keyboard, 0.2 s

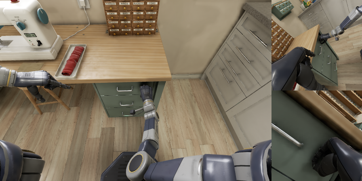R 40 666 484, -12 63 77, -10 -78 62, 0, tips 13 34 122, 20 43 121, 7 43 68, -10 41 61, -21 40 55. L -347 435 288, 18 98 3, -87 17 -46, 71, tips 15 12 123, 15 -106 124, 7 -44 74, -10 -40 66, -21 -39 60. Base. Head 0 55. Camera 745, 0 82 57, 100 0 0

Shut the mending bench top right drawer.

R> a1 s5
